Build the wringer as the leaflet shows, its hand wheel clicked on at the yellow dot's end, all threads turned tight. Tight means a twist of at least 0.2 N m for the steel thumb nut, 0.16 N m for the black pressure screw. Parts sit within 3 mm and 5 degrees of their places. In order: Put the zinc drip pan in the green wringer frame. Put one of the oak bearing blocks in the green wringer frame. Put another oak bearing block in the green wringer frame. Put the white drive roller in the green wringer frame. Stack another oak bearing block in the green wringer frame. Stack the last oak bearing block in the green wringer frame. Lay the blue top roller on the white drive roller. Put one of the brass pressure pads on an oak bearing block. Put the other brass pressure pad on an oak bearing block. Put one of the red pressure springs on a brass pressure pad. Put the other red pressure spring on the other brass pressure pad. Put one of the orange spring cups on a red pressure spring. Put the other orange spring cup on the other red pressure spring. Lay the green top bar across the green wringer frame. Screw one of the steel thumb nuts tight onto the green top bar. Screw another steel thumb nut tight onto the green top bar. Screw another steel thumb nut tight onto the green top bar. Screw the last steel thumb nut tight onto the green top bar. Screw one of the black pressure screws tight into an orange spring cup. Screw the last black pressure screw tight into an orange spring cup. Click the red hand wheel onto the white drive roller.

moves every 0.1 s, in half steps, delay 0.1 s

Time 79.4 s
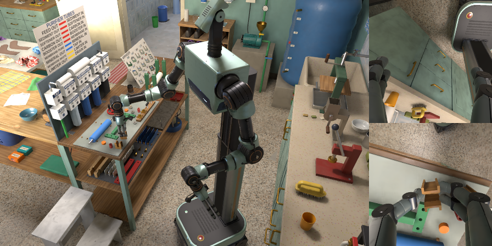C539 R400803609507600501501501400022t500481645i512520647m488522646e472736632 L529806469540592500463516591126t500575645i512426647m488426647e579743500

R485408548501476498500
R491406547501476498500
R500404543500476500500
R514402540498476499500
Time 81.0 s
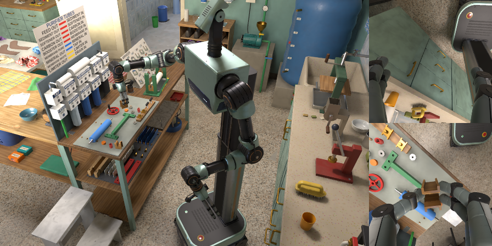C539 R404757629507600503541500409022t500481645i512520647m488522646e467706669 L529806469540592500463516591126t500575645i512426647m488426647e579743500

B503492492
B505484483
B508475474
B511466465
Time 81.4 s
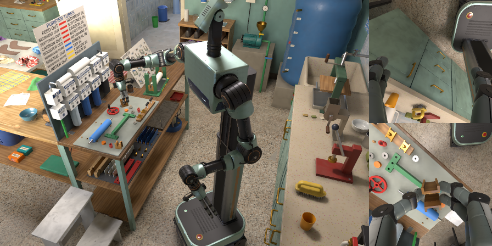C539 R404756634506600504539501408022t500481645i512520647m488522646e467707673 L525806471540592500465515592126t500575645i512426647m488426647e575743502

B514458457
B515451451
B516445444
B517440439
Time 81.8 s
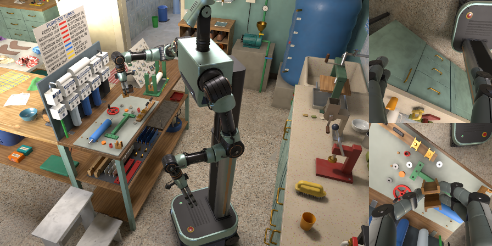C539 R401757664507600503528501404022t500481645i512520647m488522646e469707695 L501806488539592495477516596126t500575645i512426647m488426647e555744512

B518437436
B519435434
B519434431
B519432430
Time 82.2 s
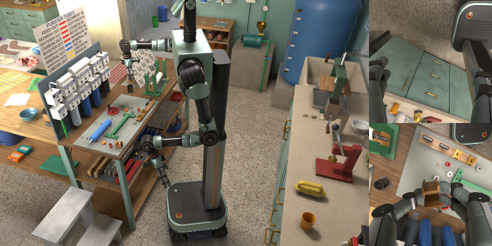C539 R405757713507600501509500400022t500481645i512520647m488522646e478707729 L470805520538592487495516599126t500575645i512426647m488426647e527744533

B519434432
B519436434
B517440437
B516444442
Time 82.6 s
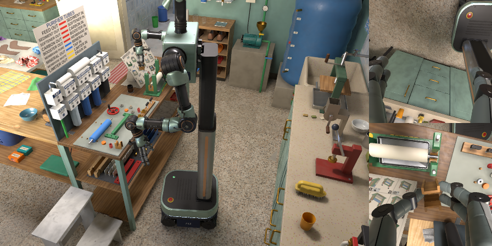C539 R420757761508600499488500401022t500481645i512520647m488522646e495706763 L444805560534592479516516597126t500575645i512426647m488426647e503743560

B515450448
B514457456
B511465463
B509473471
